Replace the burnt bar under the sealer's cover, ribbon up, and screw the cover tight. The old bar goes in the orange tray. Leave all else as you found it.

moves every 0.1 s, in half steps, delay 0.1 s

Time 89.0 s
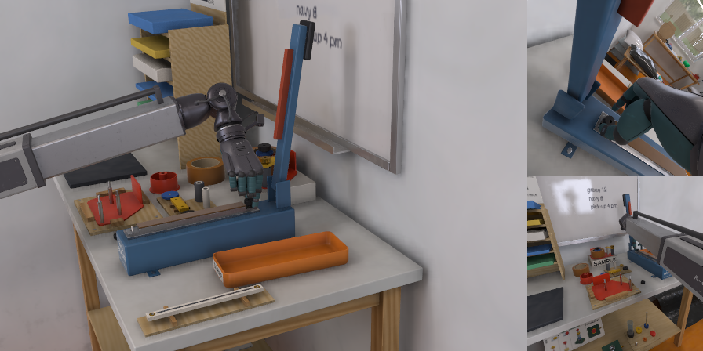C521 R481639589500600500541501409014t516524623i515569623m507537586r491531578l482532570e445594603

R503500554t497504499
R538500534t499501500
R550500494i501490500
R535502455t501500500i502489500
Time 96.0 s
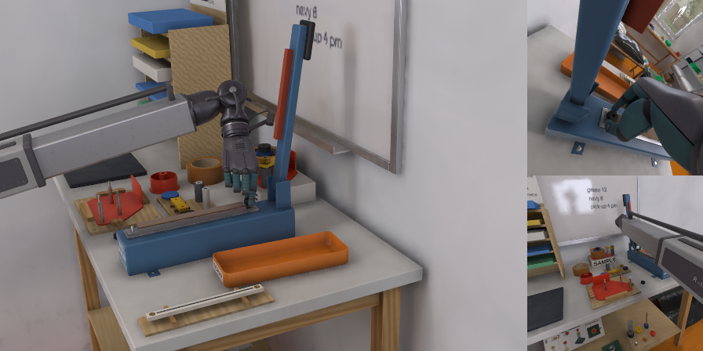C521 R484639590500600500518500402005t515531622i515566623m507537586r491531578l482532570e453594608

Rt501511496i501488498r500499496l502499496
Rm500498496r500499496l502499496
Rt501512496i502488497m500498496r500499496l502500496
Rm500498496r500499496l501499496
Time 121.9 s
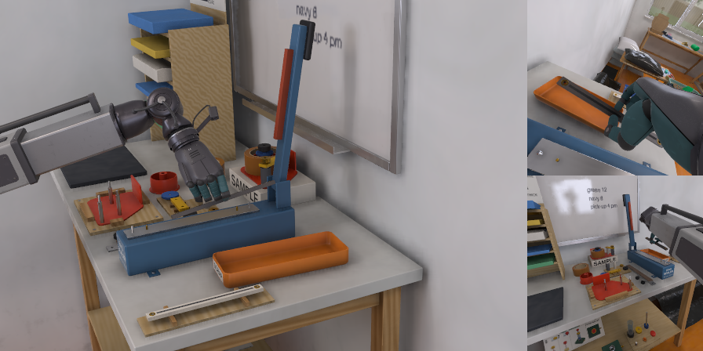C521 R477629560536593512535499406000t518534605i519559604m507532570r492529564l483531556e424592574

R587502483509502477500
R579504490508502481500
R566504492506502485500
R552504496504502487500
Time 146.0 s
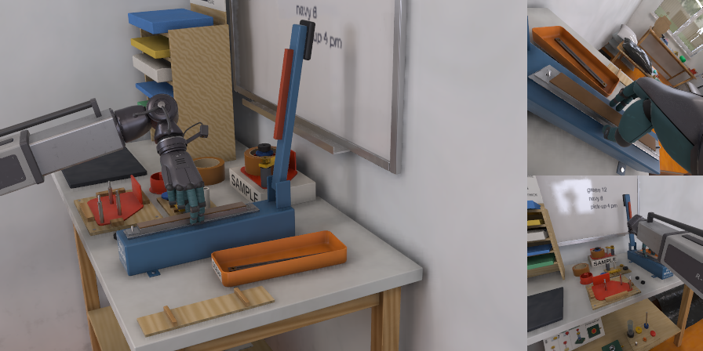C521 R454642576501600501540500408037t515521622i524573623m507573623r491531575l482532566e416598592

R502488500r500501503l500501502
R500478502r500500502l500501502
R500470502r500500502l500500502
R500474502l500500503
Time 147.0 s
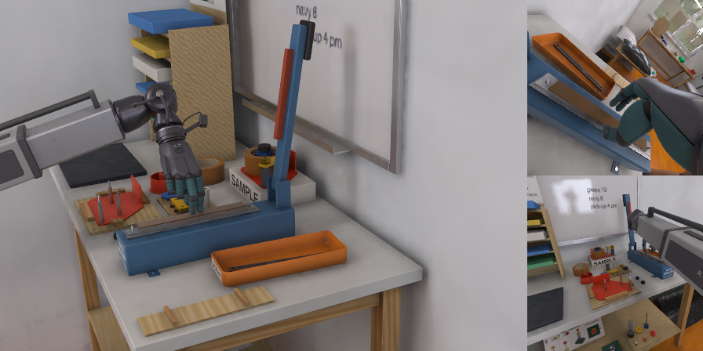C521 R454636576501600501540500408037t515521622i524574623m507573623r491531579l482532570e416592592

Rt500482502i495520499m498480489
Rt500473500i495526496m499468473
Rt500476499i494521495m501475472
Rm501484477
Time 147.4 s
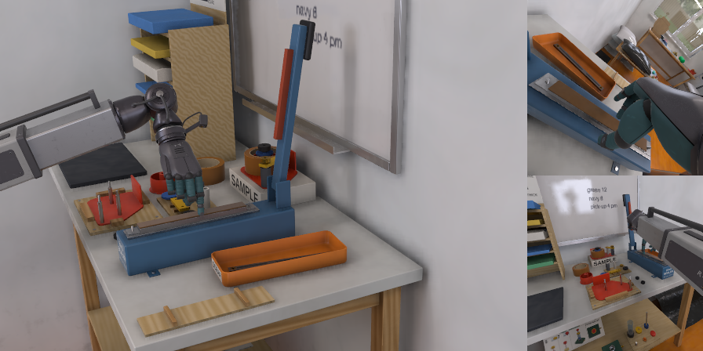C521 R454636576501600501540500408059t515497623i518599620m505542599r491531579l482532570e416592592

hold
Rm500497494
hold
R493496505t501503500i500497501
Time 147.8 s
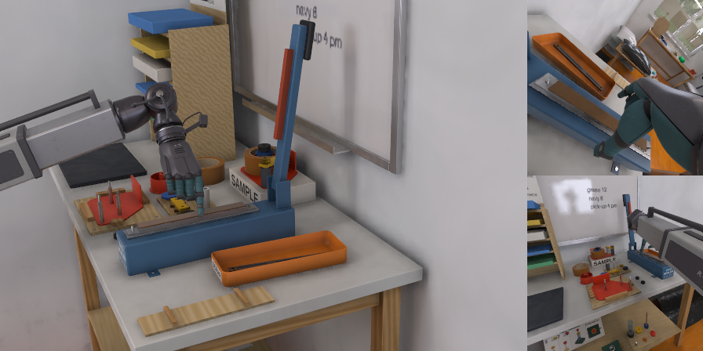C521 R454636576501600501540500408065t514491622i516604619m506536587r491531579l482532570e416592592

R479488513t501507500i500494502
R456486522t500509500i499491503
R431492531t500510500i499490503
R414496537t500511500i500490502
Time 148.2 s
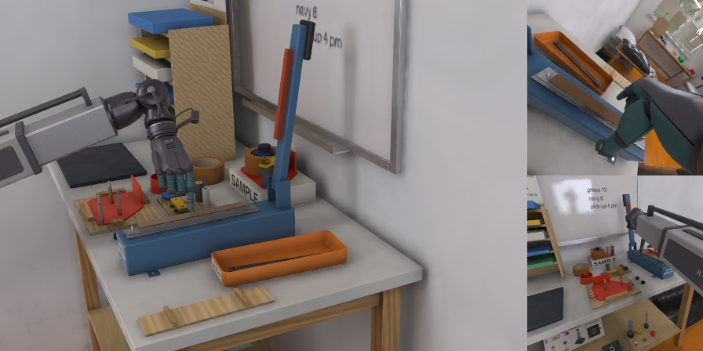C521 R445634580502600501540500408051t515500622i515595621m506536587r491531579l482532570e408591595

R410500541500498502500t500511500i500489502
R408500542t500510500i500489501
R408500542t500507500i500491501
R408504542498500502500t500506500i500491500
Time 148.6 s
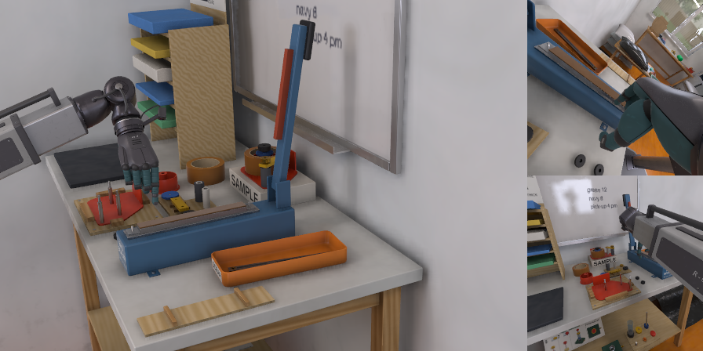C521 R425633588502600501540500409032t515512622i515582623m506536587r491531579l482532570e389591601

R410510541499500504500t500505500i500495500
R426530533t500505500i500495500
R448556522t500506500
R473570513t500500499i499499500r500500499
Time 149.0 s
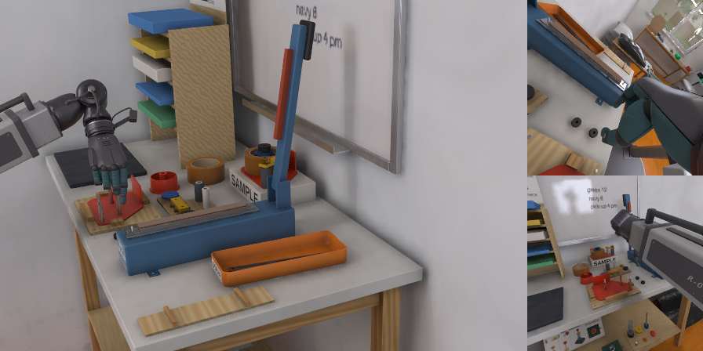C521 R409640595501600500540499409023t515518622i516575623m506536587r491531579l482532570e375597606

R491568507t500504499i500491499m500500499r500500498l501500500
R500558502t500497500i500497500m501500500r500500499l500500501
R502544500t500501500i500499500
R502528500t500503500m500500501
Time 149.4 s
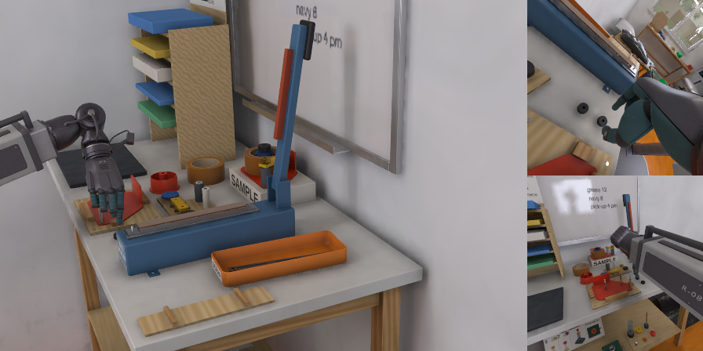C521 R408653595500600500540500409020t515519622i515572623m507536587r491532578l482532570e373608606

R500512500t501510498i501492499m500499499r500499498l501500499
Rt500501500i499500500m499500500r500500499l501500501
R502500502t500501500i499500500
R502500502t499498501i499505500
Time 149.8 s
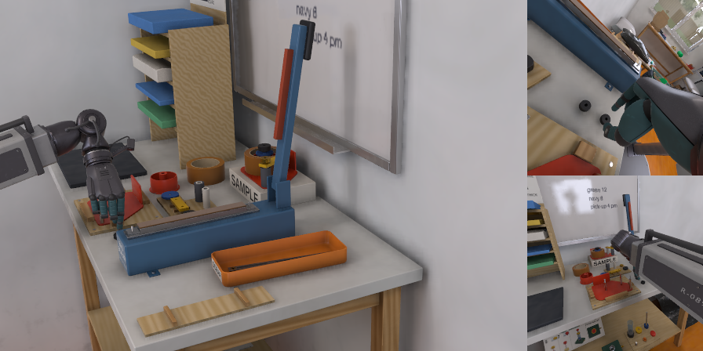C521 R408654596500600500540500409015t515523622i515570623m506536587r491532578l482532570e373609606

hold
R500504500
R500516500500498500500i500501500
R500528500
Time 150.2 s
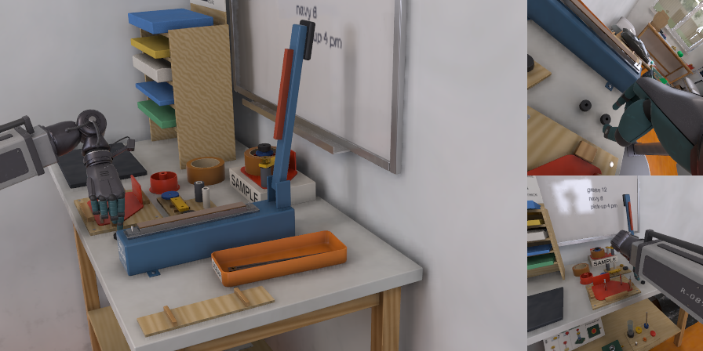C521 R408655595500600500541500409016t515523622i515572623m506536587r491532578l482532570e373610606

R502530502
R502526502
R502514500
hold
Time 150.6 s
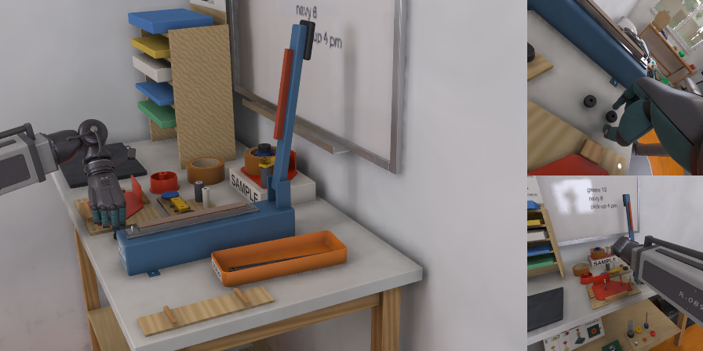C521 R408661595500600500541500409017t515523622i515572623m506536587r491532578l482532570e373614606

hold
R500500502
Rt500502500
Rt500505500i500497500
Rt500505500
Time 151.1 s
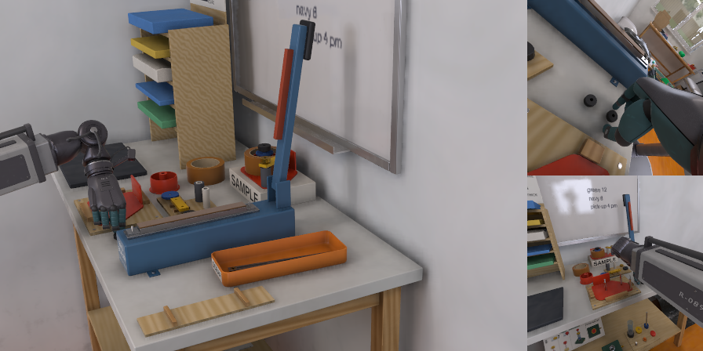C521 R408661596500600500541500409014t515525622i515571623m506536587r491532578l482532570e373614606

Rt500505500i500497500
Rt500504500i500497500
Rt500504500i500497500
Rt500504500i500496500
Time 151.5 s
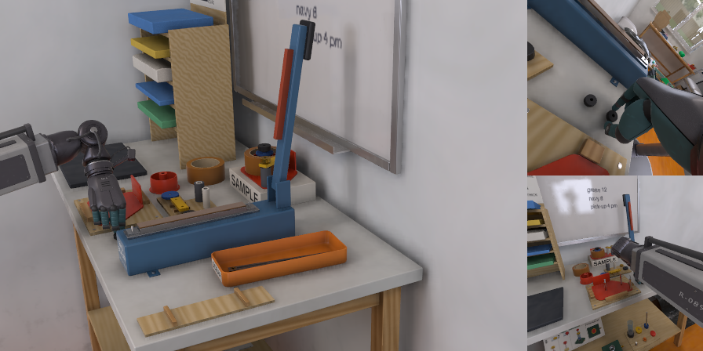C521 R408661596500600500541500409008t515530622i515568623m506536587r491532578l482532570e373614606

Rt500504500i501495499
Rt500502500i500498500
Rt500504498i500496499m501500499l500501500
Rt501509497i501491499m501499496r500499496l501500497
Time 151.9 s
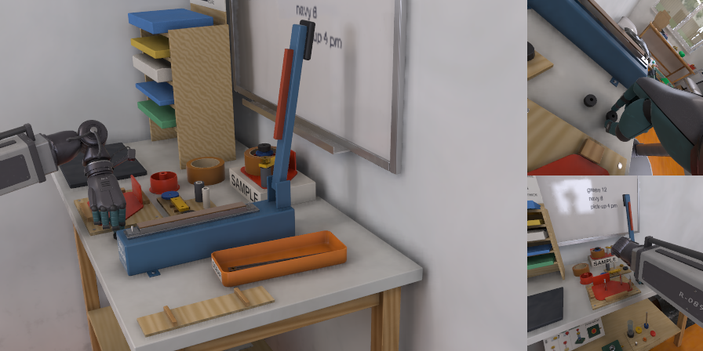C521 R408660596500600500541500409005t515531622i515566623m506536587r491532578l482532570e373614606

Rt501512496i502487498m501498496l502499496
Rm500498496r500499496
Rt502512496i502488497m500498496r500499496l502499496
Rt501511496i501491498m500498496r500499496l501499496
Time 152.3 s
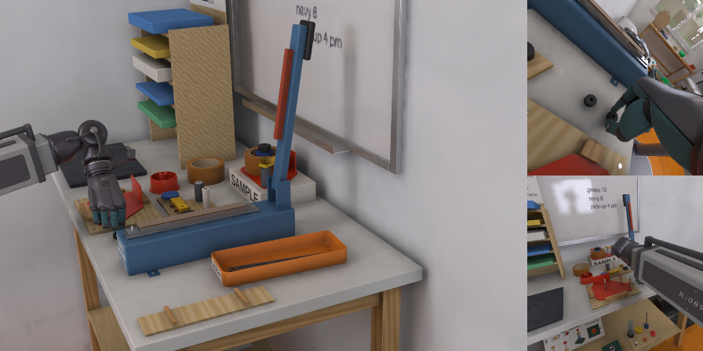C521 R408661596500600500541500409002t515532622i516563622m507534582r491531575l483531566e373614606

Rt501508498i500495499m500499496r500499496l501499496
Rt500506498i500495499m500499496r500499496l501500497
R502498500r500499496l500501499
R502476500m500500497
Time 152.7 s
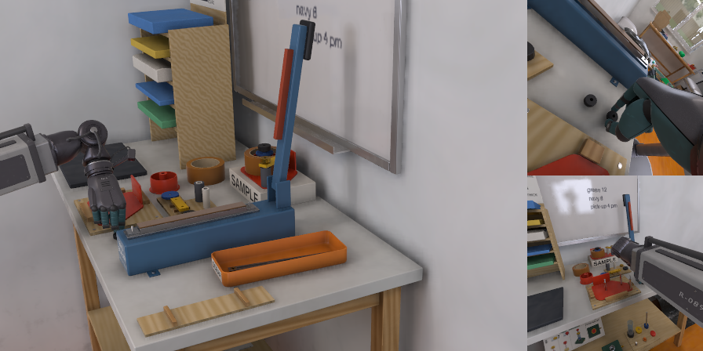C521 R408660595500600500541500409001t515533622i515565623m507533577r492529570l483530561e373614606

R502452500t501505499m500500499r500500497
R502426502
R504412498t501506498
R512410480t501508498i501493499m500500499r500500498
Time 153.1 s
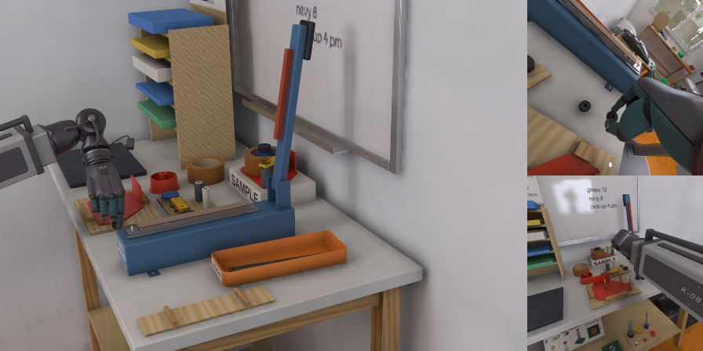C521 R408648595500600500541500409002t515532622i515564622m507533576r492529569l483531561e373602606

R521424457t501509497i501491498m500500498r500500497l501500499
R534452433t501510497i501490498m500500496r500500496l501500498
R542480416t501511496i502488497l501500498
R544496412t501512496m500500497r500500496l501500498
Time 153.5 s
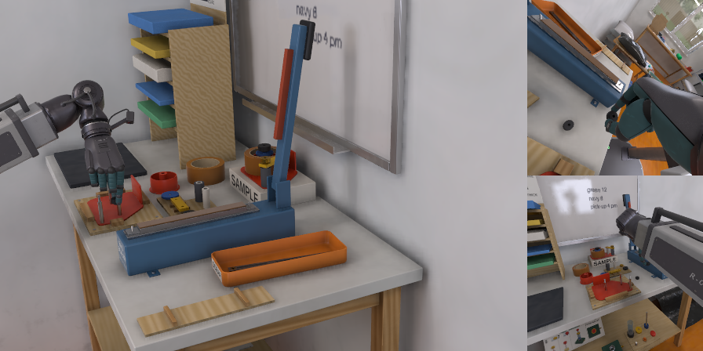C521 R413635585500600500541500409001t515533622i515564622m507533573r492529567l483531559e379593595

R542500416m500499497
R537502427
R531502438
R523506457
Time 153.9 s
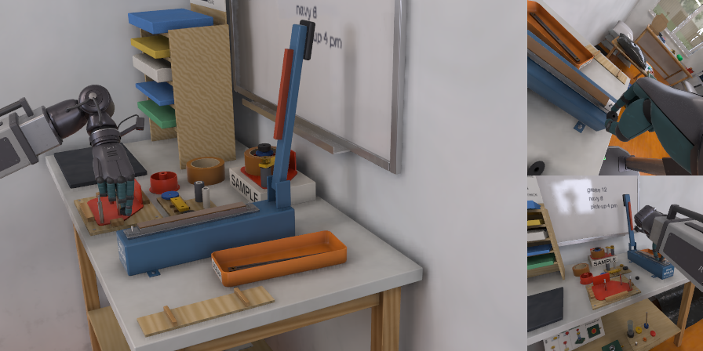C521 R422635566500600501541501409000t515533622i516564622m507532570r492529565l483531557e385593583

R515510472t501510496i501490498
R508508487t501509497i501491498
R504504498t501505498i501495499m500500501l500500501
Ri501494499m500501503r499501500l500500503
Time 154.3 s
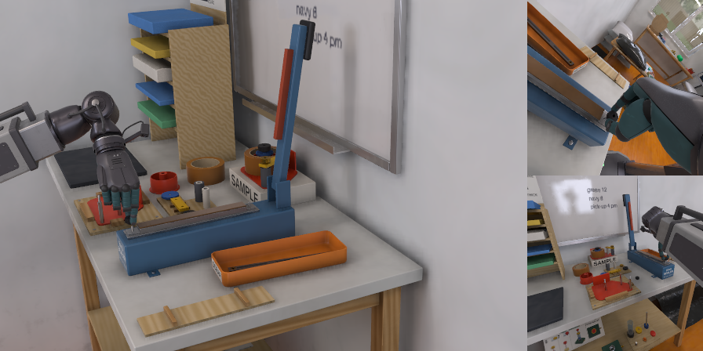C521 R424636562500600500541500409000t515533622i516565622m507532570r492529565l483531557e387594580

Rm500501505r499501502l500500504
Rl501500504
hold
hold
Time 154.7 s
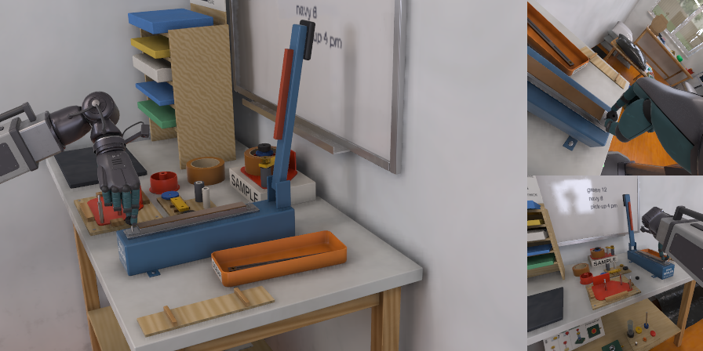C521 R424636562500600500541500409002t516533621i516565623m507533575r492530568l483531560e387594580

R502500502
Rt500505499m500500501r500499500l501500502
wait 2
R502504502
R502506504
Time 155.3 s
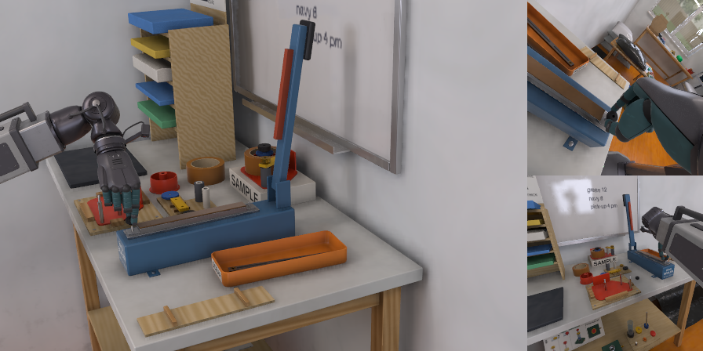C521 R424636562500600500541500409002t515532622i516564623m507533576r492529569l483530561e387594580

R502506504
R502506502
R502506500
R502504500
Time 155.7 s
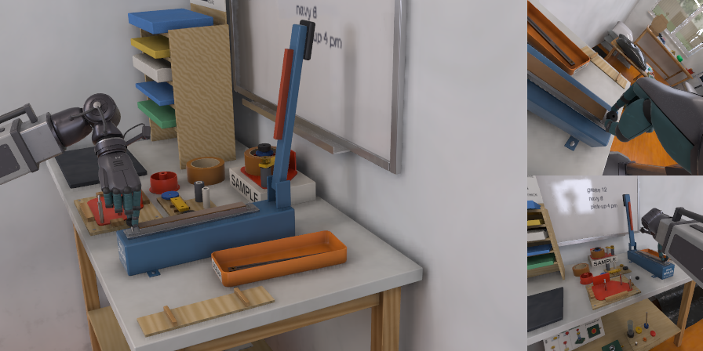C521 R424638563500600500541500409002t515532622i516564623m507533576r492529569l483530561e387596580

R500506500
R500510502
R500508502
hold
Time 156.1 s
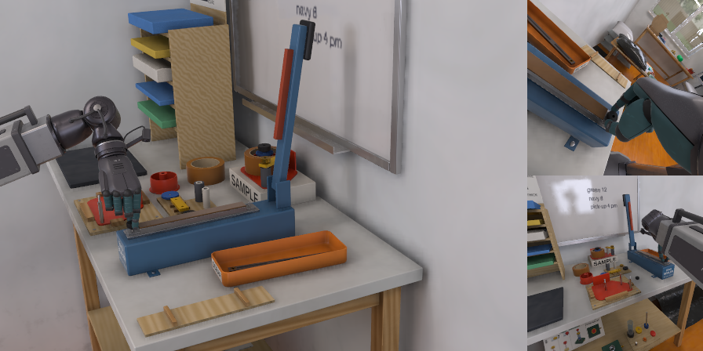C521 R424639563500600500541500409002t515532622i516565623m507533576r492529569l483530561e387597580

hold
Rt501504499i500496499r500500499
Rt500501500i500499500
Rt500499500i500501500r499500500l500500499
Rr499500500l500500499
R502502502t500499500r500500499l500500501
Rt500499500i500501500r501500500l500500501
Rt500498500i500502500
